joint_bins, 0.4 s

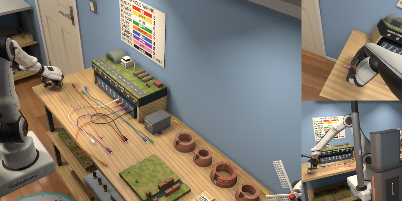R joints -59 17 115 -68 33 110, 442 527 10, 2 28 -96, 100 -7 -1, 4, tips 24 48 154, 25 85 157, 9 62 106, -14 57 94, -31 56 85. Torso joints 408. Base. Camera -134 -1266 1181, 48 65 -59, 80 -60 0

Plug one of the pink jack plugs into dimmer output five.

129 132 130 119 122 141 0 128 131 128 129 122 128 128 128 128 128 128 128 128 128 128 128 128 128 128
